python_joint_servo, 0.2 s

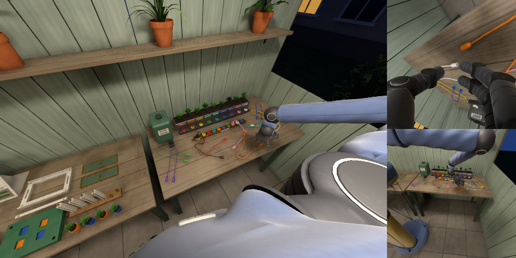R joints 81 89 -117 118 -66 -54 64, 449 -767 972, 18 -59 -79, 61 69 -38, 25, tips 0 -25 177, 15 23 178, -15 23 178. Torso joints 920. Base. Camera 125 -42 1734, 61 -26 -75, -40 -92 -1
arm.servo_j([1.413, 1.559, -2.036, 2.065, -1.148, -0.944, 1.118])
arm.gripper.move(0.025)
arm.move_thumb(0.000, -0.025, 0.177)
arm.move_index(0.015, 0.023, 0.178)
arm.move_middle(-0.015, 0.023, 0.178)
torso.move(0.920)
base.move(0.000, 0.000, 0.000)

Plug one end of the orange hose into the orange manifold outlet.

arm.servo_j([1.370, 1.518, -2.047, 2.059, -1.163, -1.040, 1.475])
arm.gripper.move(0.026)
arm.move_thumb(0.000, -0.025, 0.176)
arm.move_middle(-0.015, 0.023, 0.177)
